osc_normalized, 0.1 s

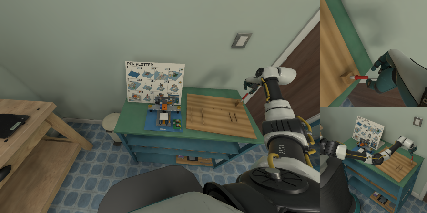R 467 -738 167, 0 -33 -94, 100 1 0, 14, tips 15 26 124, 15 67 126, 6 43 74, -10 40 66, -21 39 60. Base. Head -15 48. Camera 82 -29 655, 62 -17 -76, -26 -97 0

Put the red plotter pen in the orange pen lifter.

[0.003, 0.001, -0.001, 0.000, 0.000, 0.000, 0.71, 0.000, 0.000, 0.000, 0.000, 0.000, 0.000, 0.000, 0.000, 0.000, 0.000, 0.000, 0.000, 0.000, 0.000, 0.000, -0.010, -0.037, 0.003, 0.000, 0.000]
